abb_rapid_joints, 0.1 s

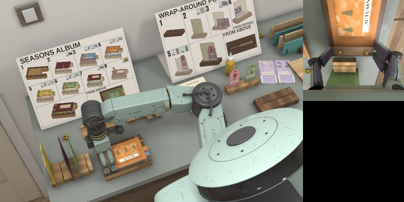R joints 28 98 -86 106 -82 92 172, 661 213 58, 0 0 -100, -100 5 0, 100. Torso joints 619. Base. Camera -224 288 1337, 62 -19 -76, -39 -92 -9
MoveAbsJ [27.5,97.6,-85.9,106.2,-81.6,91.7,171.7], vmax, fine, tool0;
g_MoveTo 99.5;
Set_torso [618.8];
Set_base [0.0,0.0,0.0];

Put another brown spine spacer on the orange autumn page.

MoveAbsJ [27.6,97.0,-86.8,106.5,-82.5,91.0,171.8], vmax, fine, tool0;
g_MoveTo 90.4;
